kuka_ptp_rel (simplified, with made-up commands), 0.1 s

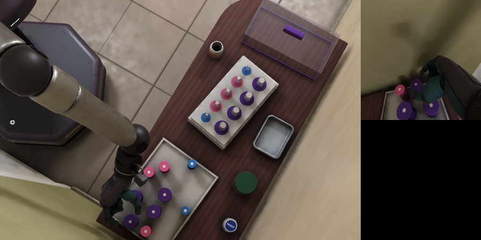R joints -7 69 10 74 95 -59 13, 708 -30 94, 67 -18 -72, -25 -97 0, 31, tips 15 15 124, 15 78 125, 6 44 74, -10 40 66, -21 39 59. Torso joints 789. Base. Camera 785 86 1463, -13 12 -98, 67 75 0

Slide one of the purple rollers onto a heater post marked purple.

PTP_REL {A1 -0.02, A2 0.94, A3 -0.08, A4 -0.89, A5 -0.12, A6 0.11, A7 0.03}
GRIP(30.8)
